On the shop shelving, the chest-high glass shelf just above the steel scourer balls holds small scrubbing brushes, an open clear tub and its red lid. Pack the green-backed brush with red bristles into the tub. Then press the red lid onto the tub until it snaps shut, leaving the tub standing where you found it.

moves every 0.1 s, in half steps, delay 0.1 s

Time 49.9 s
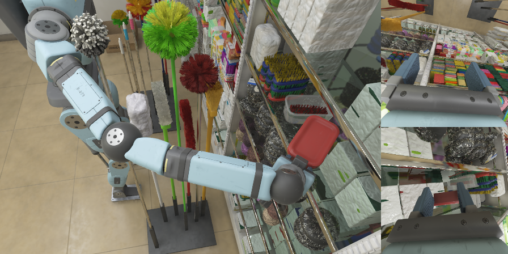C553 R575663341551562559425499566049e454640340 L495589491500600500483500599094e454565580

R502494565504532502500
R502500571505534503500
R501500574505534503500
R500502572505534503500
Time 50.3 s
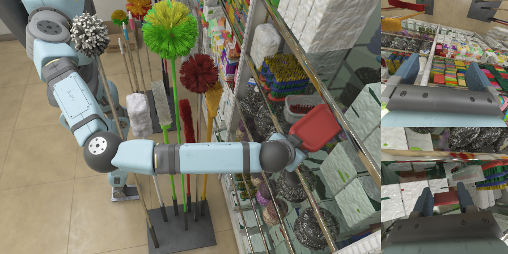C553 R575662356563561547443495582049e446640335 L495589491500600500483500599094e454565580

R500500572505534503500e489482491
R499500574507534502500
R499500574507534502500
R499500574507534502500
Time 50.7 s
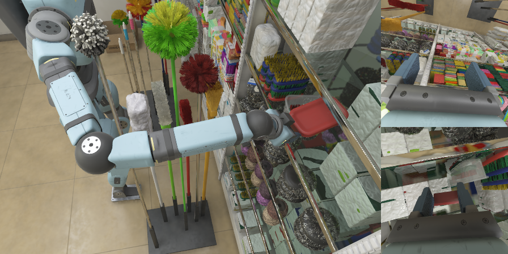C553 R575663372573561532467491594049e445637334 L495589491500600500483500599094e454566580

R500500575506534500500
R497502575506534500500
R497500572507536499500
R498498555506528498500
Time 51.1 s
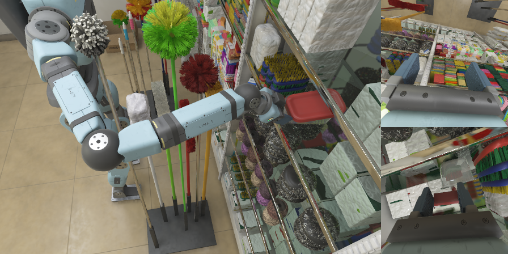C553 R575663389578560515492486599049e450639337 L495589491500600500483500599094e454566580

R501498526
hold
R500500497500500500500
hold
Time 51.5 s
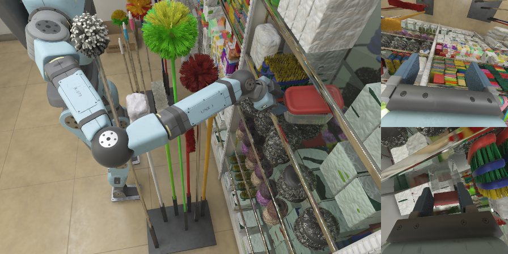C553 R575662394580559509501485599049e452640339 L495589491500600500483500599094e454566580

hold
R499510501
R499520501
R500524500
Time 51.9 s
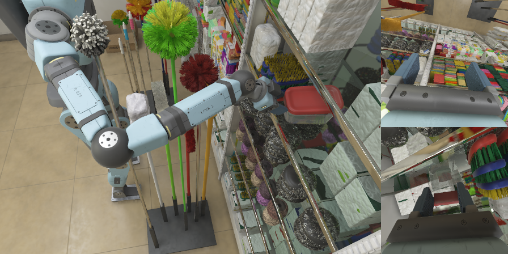C553 R575664394580559508501485599049e452640339 L495589492500600500483500599094e454566580

R501520501500502500500
R501514504
R502508509
R504504510
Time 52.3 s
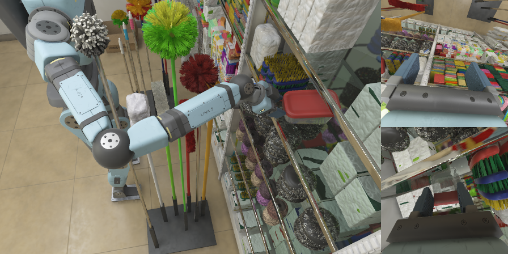C553 R575668395580559508502485599049e453642339 L495589491500600500483500599094e454566580

R505500509
R510500505
R513500502
R510500502499500501500
